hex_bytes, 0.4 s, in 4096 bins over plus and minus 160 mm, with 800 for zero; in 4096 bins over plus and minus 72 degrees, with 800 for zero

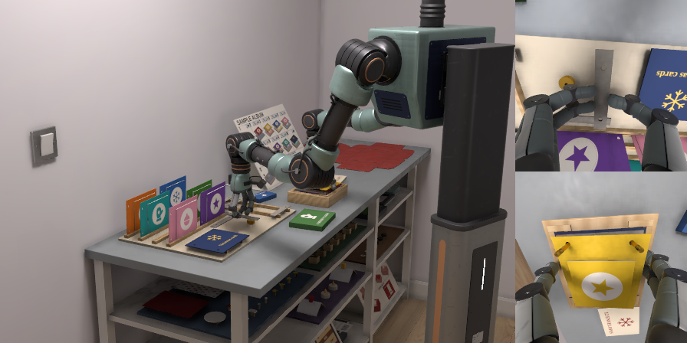R 206 675 2308, 3 100 2, -88 1 47, 121, tips 0 -71 145, 12 66 147, -12 67 147. L -52 689 1982, 0 100 1, -46 1 -89, 14, tips 0 17 129, 12 -14 131, -12 -14 130. Base. Camera 741, 0 26 96, 100 0 0

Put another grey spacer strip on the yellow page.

7097845FC8008008000138007927DB80089F7D88008927D97AE3896957F8804797FFF800800800800800800800800800800800800
